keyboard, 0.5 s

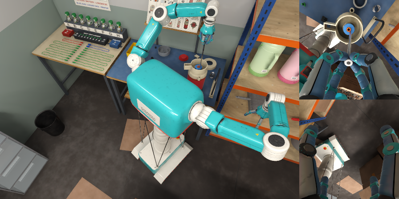R 598 1038 536, 1 100 -1, -48 0 -88, 126, tips 0 -72 124, 72 0 123, 0 73 123, -73 0 123. L 300 775 956, -1 100 -1, 59 1 81, 10, tips 0 11 123, 12 0 123, 0 -13 123, -12 0 122. Base. Camera 2019, -5 82 56, 100 6 0

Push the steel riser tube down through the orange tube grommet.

L> a1 r10 x10
